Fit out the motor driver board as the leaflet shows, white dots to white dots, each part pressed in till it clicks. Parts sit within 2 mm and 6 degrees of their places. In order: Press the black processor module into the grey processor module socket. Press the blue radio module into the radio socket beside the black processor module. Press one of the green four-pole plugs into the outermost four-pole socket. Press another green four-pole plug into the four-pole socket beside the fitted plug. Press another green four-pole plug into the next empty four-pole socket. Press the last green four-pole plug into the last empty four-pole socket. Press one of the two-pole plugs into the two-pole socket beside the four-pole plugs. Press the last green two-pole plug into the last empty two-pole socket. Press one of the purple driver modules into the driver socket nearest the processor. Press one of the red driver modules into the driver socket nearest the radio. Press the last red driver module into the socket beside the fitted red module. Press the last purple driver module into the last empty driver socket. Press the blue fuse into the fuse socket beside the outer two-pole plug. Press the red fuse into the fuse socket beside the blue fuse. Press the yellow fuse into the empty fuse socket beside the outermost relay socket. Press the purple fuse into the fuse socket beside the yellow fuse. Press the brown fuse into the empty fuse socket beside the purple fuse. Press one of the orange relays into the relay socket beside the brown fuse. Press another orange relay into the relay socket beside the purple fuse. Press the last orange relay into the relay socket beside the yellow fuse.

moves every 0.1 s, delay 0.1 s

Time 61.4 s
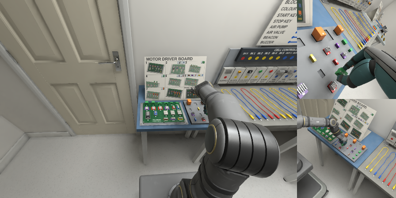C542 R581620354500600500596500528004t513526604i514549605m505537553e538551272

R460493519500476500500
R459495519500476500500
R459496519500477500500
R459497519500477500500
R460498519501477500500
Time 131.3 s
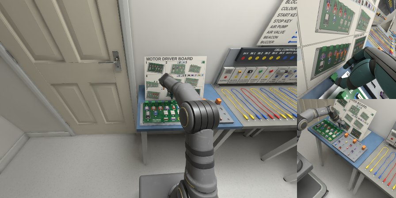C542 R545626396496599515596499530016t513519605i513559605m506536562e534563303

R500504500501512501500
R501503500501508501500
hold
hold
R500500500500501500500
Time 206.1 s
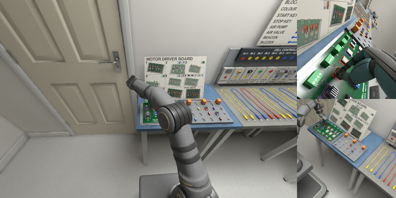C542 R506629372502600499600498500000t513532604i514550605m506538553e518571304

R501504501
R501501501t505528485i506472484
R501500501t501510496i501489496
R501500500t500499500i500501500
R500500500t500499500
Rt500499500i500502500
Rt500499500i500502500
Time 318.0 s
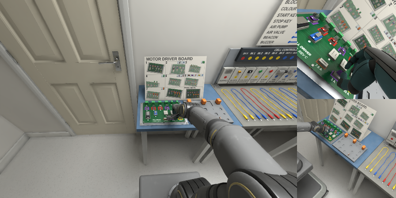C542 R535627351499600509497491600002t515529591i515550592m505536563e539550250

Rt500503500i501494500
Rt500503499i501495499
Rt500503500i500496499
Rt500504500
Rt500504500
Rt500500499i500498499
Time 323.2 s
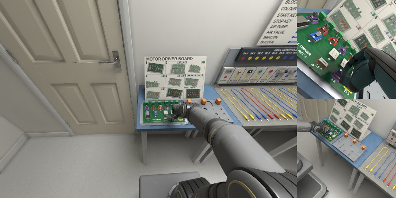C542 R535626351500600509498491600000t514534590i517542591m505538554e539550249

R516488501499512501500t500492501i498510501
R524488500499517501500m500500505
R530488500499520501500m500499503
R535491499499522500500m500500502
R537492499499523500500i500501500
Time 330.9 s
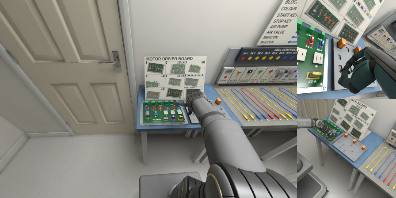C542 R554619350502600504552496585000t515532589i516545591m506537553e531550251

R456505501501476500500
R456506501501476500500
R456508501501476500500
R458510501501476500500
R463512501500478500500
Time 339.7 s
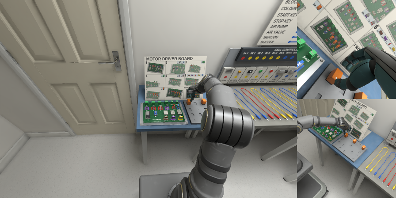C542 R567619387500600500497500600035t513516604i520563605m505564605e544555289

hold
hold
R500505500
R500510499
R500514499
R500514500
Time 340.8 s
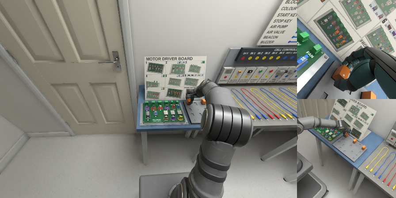C542 R567625386500600500497500600036t513515604i520563605m505564605e545555290

Rt500503500i500497500m500498500
Rt500505500i500495500m500496500
Ri500495500
Rt500504500i500495500m500496500
Rt500504500i500495500m500496500
Rt500501500i500499500m500496500
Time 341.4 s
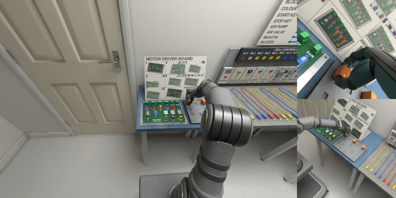C542 R567626386500600500497500600027t513519604i520559606m505560605e545555290

Rt500499500m500496501
Rt501510498i499494499m500497499
Rt502522494i499488497m500492497
Rt503531488i498484495m499488494
Rt503529489
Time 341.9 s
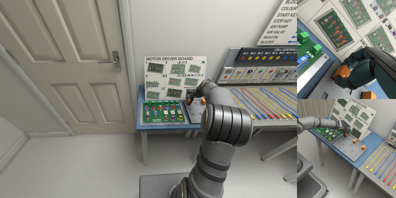C542 R567626386500600500497500600024t513521604i520557606m505557605e545555290

Rt503529488i498483494m499486494
hold
hold
R500495500
R499489500
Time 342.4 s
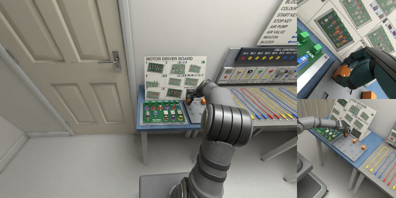C542 R567626386500600500497500600022t513522604i521556606m505557605e545555290

R493479497
R484474492
R468475484
R455481477
R445489472
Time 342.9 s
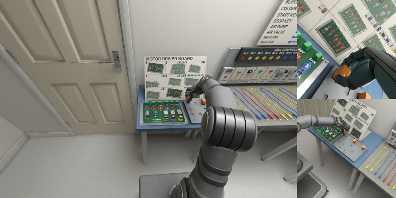C542 R562618384500600500497500600022t513522604i521556606m505557605e543553285

R441495470
R440500469499499500500
R441503470
R447507473
R456510477
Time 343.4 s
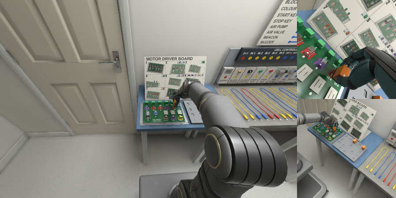C542 R534617367500600500497500600022t513522604i521556606m505557605e536550264

R471513485
R485513492
R495510498
hold
hold
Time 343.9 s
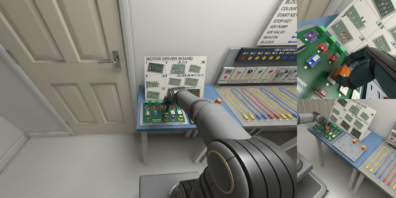C542 R525622362500600500497500600022t513522604i521556606m505557605e536550262

hold
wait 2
R501501501500502500500
R501502501500503501500
R501504500
R500504500
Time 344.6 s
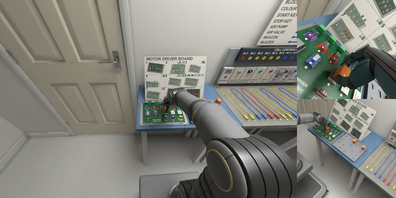C542 R525623362499600500499500600022t513522604i521556606m505557605e536550262

R500506500
R500508500
R501510500
R501511500
R501512500
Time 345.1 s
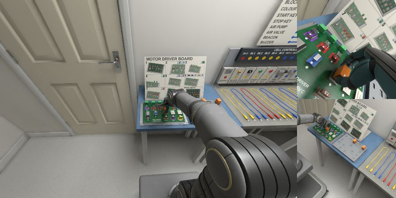C542 R524624362499600500499500600022t513522604i521556605m505557604e536550263

R501512500
hold
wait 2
R500504500
R500501500t503523493i498488497m500490497
R500500500t501508498i499496499m500497499
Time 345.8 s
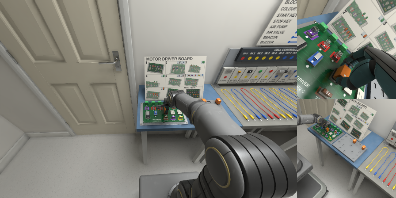C542 R525625362499600500499500600022t512522604i521556605m505556604e536550264

Rt500499500i500501500m500501500
Rt500499500
Rt500498500i500501500m500501500
Rt500498500i500502500m500502500
R501500500t500494500i500506500m500506500
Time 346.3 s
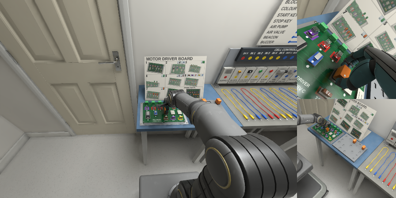C542 R525625362499600500499500600028t512519604i521558606m505559605e536550263

Rt500495500i500507500m500507500
Rt501497500i500504500m500504500
R500497501m500500501
R500493501
R502484501m500499500
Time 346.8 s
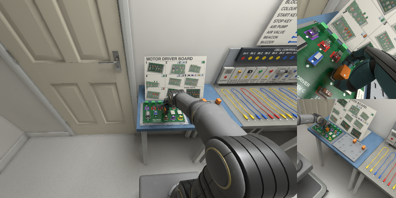C542 R525624362499600500499500600037t513515604i521564606m505564605e536550263

R505474502
R516470505i499500500
R532471511
R547478515
R555485519
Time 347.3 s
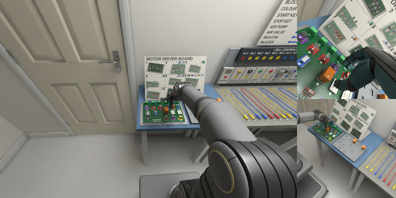C542 R531615364499600500499500600037t513515604i520564606m505563605e536550261

R558492519
R560496520501499499500
R560498520
R560500520
R560502520
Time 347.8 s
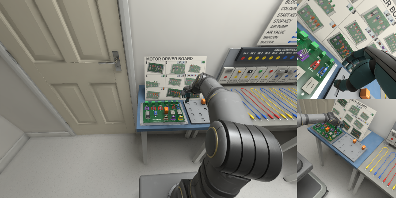C542 R555611372500600500498500600037t513515604i520564606m505563605e538551270

R560504519
R559506519
R559508519
R554512518
R547515515500499499500
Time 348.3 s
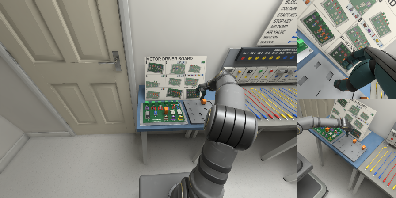C542 R581612384500600500498500600037t513515604i520564606m505564605e546555289

R533517511
R519517506
R507513502
hold
hold
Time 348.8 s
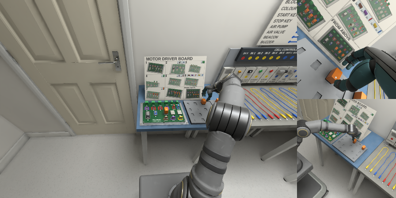C542 R592619387501600500497500600037t513515604i520564606m505564605e552561297

hold
hold
R500505501
R500511501
R500515501500500501500
R500516500
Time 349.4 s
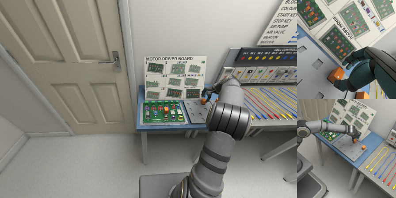C542 R592621387501600500497500600037t513515604i520564606m505564605e553561297

R500512500
R500508500
hold
hold
hold
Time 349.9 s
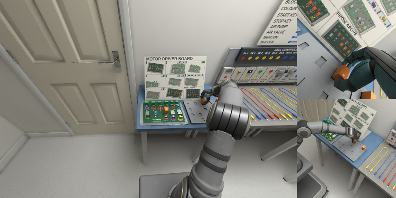C542 R592625387500600500497500600037t513515604i520564606m505564605e553561298

R500500500t500503500i500497500m500498500
Rt500505500i500494500m500496500
Rm500496500
Rt500504500i500494500m500496500
Rt500504500i500494500m500496500
Ri500494499m500496500
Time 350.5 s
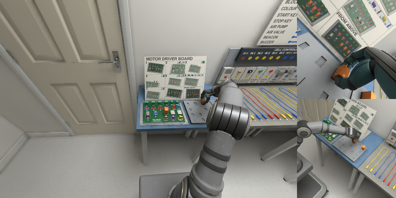C542 R592625387500600500497500600027t513519604i520558606m505559605e553561298

Rt500499500i500500499m500495500
Rt501510498i499494498m500496499
Rt502522494i499489497m500492497
Rt503531488i498484495m500489494
Rt503529489
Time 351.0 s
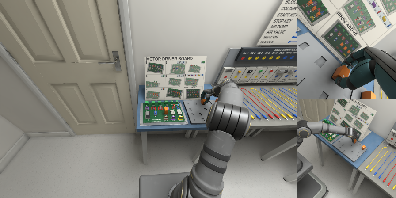C542 R592626387500600500497500600023t513520604i520556605m505556605e553561298

Rt503529489i498483495m499487495
Rm499487495
hold
hold
R500496500
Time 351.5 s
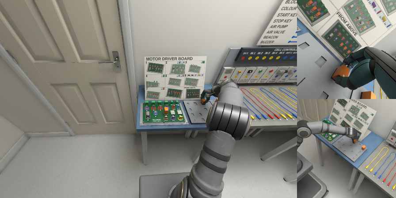C542 R592625387500600500497500600022t513521604i521555606m505556605e553561298

R500490500
R497478499
R492470497
R478469492
R463474486
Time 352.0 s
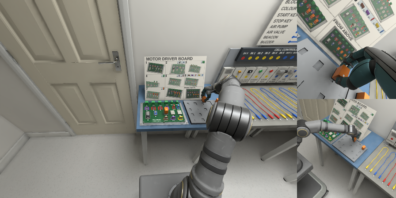C542 R590619387500600500497500600022t513521604i521555606m505556605e552560297

R450483481
R444489479
R443495478
R442499478
R443502478
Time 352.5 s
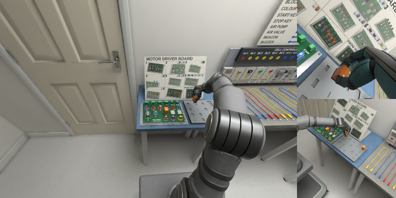C542 R570613379500600500497500600022t513521604i521555606m505556605e544552283

R442504478
R443507478
R445509479
R452513482
R460515485
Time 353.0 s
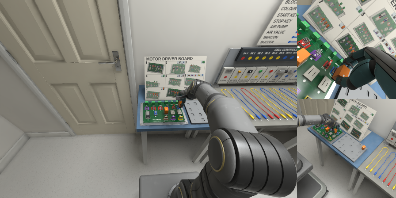C542 R544616366500600500497500600022t513521604i521555606m505556605e537550265

R474516490
R487514495t505529489
R496509499
R499505500
hold
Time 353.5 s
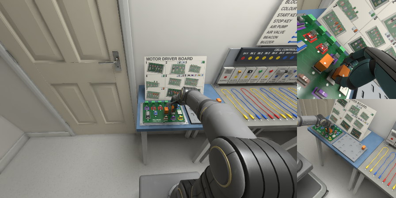C542 R536622362500600500497500600022t514521604i521555606m505556605e537550262

hold
hold
R501501501499500501500
R501502501498501502500
R501503501
R501504501498501502500
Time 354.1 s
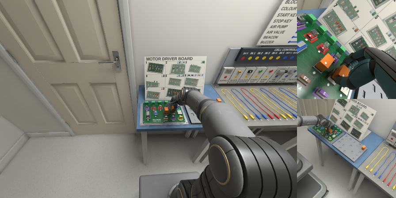C542 R536622362498600499498501600022t514521604i521555606m505556605e537550263

R501506501
R501508500
R500510500
R500511500
R500512500t503529488i496483493
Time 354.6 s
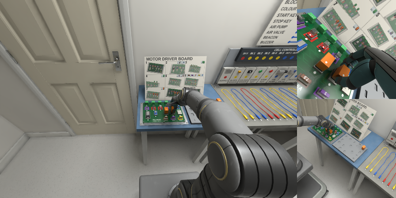C542 R536624363497600498498502600022t514521604i521555606m505556605e537550264

R500512500
hold
Rt502529489i499484495
hold
hold
R500504500
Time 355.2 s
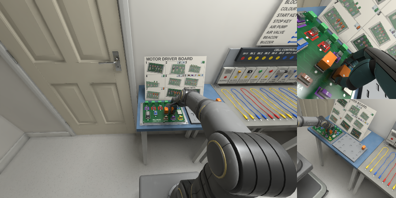C542 R536625363497600498498502600022t514521604i521555605m505555604e537550265

R500502500t501522493i498488496m500491497
R500501500t500508498i499496499m500497499
R500500500t500499500i500501500m500501500
Rt500499500i500501500
Rt500498500i500501500m500501500
Rt500498500i500502500m500502500
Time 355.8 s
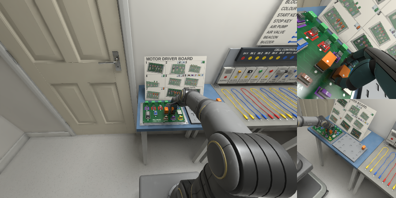C542 R536625362497600498498502600026t514519604i520557606m505557605e537550264

Rt500495500i500506500m500506500
Ri500508499m500508500
Rt499497500i500505499m500505500
R501498501t499500500m500501500
R501494501i500499500
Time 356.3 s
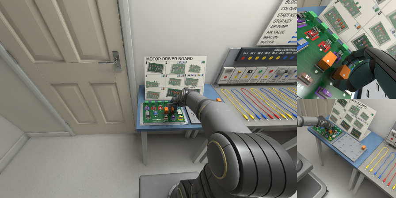C542 R536625362497600497498502600038t513514604i520564605m505564605e537550264

R502486501
R505475501
R514469504
R530469509501500499500
R545475513
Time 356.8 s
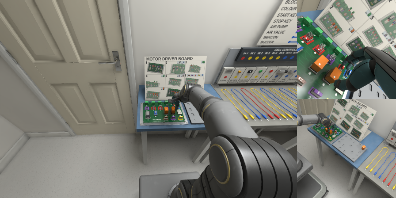C542 R540616363497600498498502600036t513515604i520563605m505563605e537550263

R556483516
R561489517
R563493517
R563496517501500499500
R563498517
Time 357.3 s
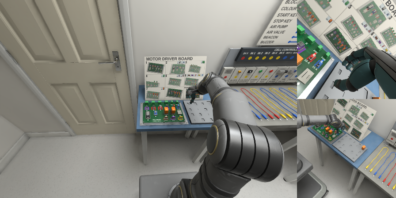C542 R561611369498600498498502600036t513515604i520563605m505563605e539551270

R563500517
R563502517
R563504517501499499500
R563506517
R562507517
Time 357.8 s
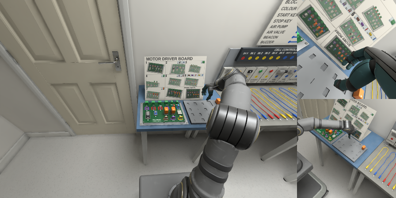C542 R589610380499600499497501600036t513515604i520563605m505563605e548555289

R562509517501500499500
R558512516
R550517513
R538519510
R522518506
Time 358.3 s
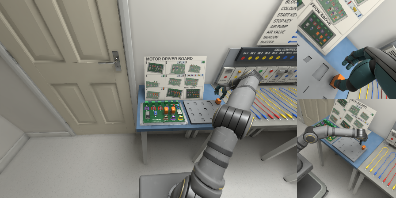C542 R613615387499600499497501600036t513515604i520563605m505563605e563570303

R509514503
R502508501
hold
hold
hold
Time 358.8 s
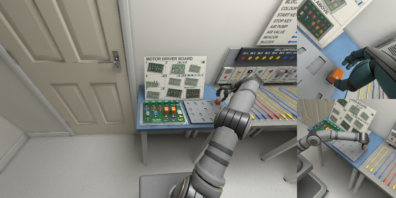C542 R617620388500600500497500600036t513515604i520563605m505563605e567575305

R500505500
R500510500
R499515500
R499515500501500499500
R500512500
R500507500
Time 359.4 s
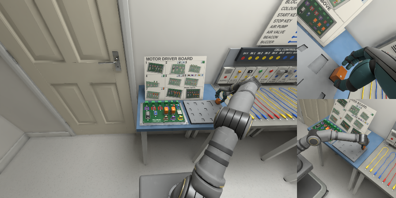C542 R617624388500600500497500600036t513515604i520563605m505563605e567574305

R500503501500500500500
hold
hold
R500500500t500502500i500498500m500498500
Rt500505500i500496500m500496500
